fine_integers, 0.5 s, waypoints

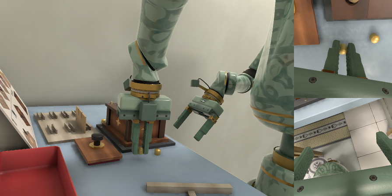R 315 76 10, 37 52 -77, 81 -59 -1, 110. L 335 341 28, 0 0 -100, -71 -71 0, 13. Base. Camera 100 756 231, 48 -86 -18, -86 -50 9
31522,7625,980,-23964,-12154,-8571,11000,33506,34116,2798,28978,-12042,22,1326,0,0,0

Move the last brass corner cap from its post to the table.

31494,7592,977,-23961,-12151,-8574,11000,33464,34173,936,29042,-12050,-9,2626,-7,-6,1
